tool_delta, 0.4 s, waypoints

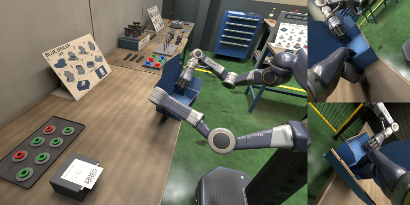R 233 583 923, -27 96 -6, -25 -13 -96, 0, tips 15 42 123, 21 54 126, 4 53 125, -12 50 121, -27 51 109. L 134 607 706, 7 99 12, -50 13 -86, 60, tips 16 -12 124, 21 -86 125, 4 -87 125, -13 -87 121, -27 -90 109. Base. Camera 1481, 5 61 79, 100 -8 0

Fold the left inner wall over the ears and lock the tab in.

R500500502500500500501t502522490i499477488m501496498r500498499 L498495501485501504494t499495500i500500500m500500500r500499500l500499500 B500500500
